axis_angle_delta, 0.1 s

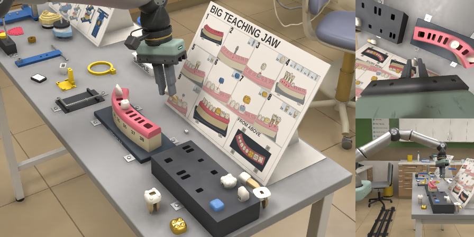R 705 32 137, 2 -23 -97, -41 88 -22, 16. Camera 112 -910 809, 46 69 -56, 83 -55 0

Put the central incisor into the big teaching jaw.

position: 0.1 1.1 0.2; rotation: 0.42 -0.25 -0.87 9.2; gripper: 0.8
